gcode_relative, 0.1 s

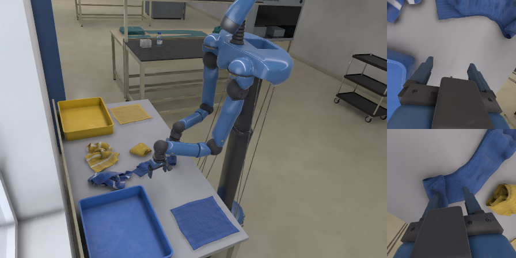R 359 -18 862, 25 7 -97, 95 -20 23, 56. L 468 200 927, 0 -21 -98, -93 -35 7, 86. Base. Camera 703 1432 2045, -27 -80 -54, -96 26 11

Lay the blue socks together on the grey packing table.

T1 G91 G1 X-1.6 Y0.3 Z5.2 A0.2 B-1.2 C0.2 S63.1
